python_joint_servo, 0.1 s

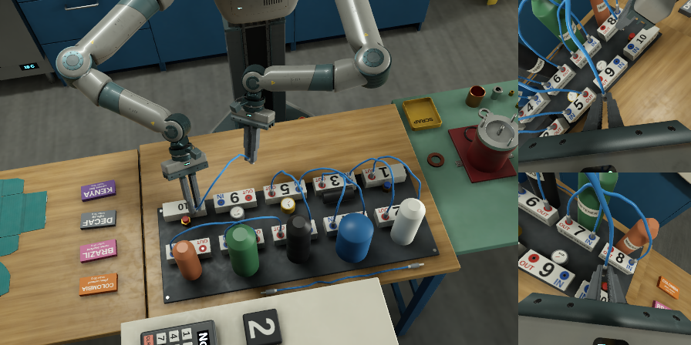R joints 75 55 -96 109 41 -58 47, 689 -310 925, 58 3 -82, 35 -91 22, 12. L joints 77 8 -97 111 46 -84 67, 557 -114 952, 45 -17 -88, -60 -79 -15, 11. Torso joints 794. Base. Camera 1499 -174 2326, -54 5 -84, 16 99 -5
right.servo_j([1.301, 0.953, -1.683, 1.908, 0.711, -1.012, 0.812])
right.gripper.move(0.012)
left.servo_j([1.351, 0.135, -1.696, 1.930, 0.807, -1.458, 1.177])
left.gripper.move(0.011)
torso.move(0.794)
base.move(0.000, 0.000, 0.000)

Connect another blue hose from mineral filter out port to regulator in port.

right.servo_j([1.207, 0.945, -1.611, 1.865, 0.523, -0.929, 1.036])
right.gripper.move(0.000)
left.servo_j([1.283, 0.070, -1.705, 1.838, 0.602, -1.402, 1.305])
left.gripper.move(0.000)
